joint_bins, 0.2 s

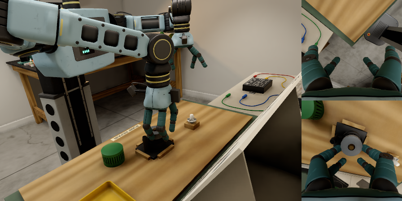R joints 105 41 -118 99 -81 71 142, 483 -181 63, 0 0 -100, -3 100 0, 41, tips 18 -29 130, 19 28 130, -19 22 129, -19 -22 129. L joints 84 46 -75 113 -90 101 -89, 428 153 158, 0 -1 -100, -91 -42 0, 112, tips 19 83 123, 19 -82 123, -19 -39 131, -19 38 131. Torso joints 667. Base. Camera 702 -605 346, -47 80 -37, 88 46 -10

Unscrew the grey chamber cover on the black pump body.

126 127 131 130 125 128 73 65 128 128 128 128 128 128 128 126 128 128 130 128 128 128 128 128 128 128 128 255 128 128 128 128 128 128 128 128 128 128 128 128 128 128 128 128
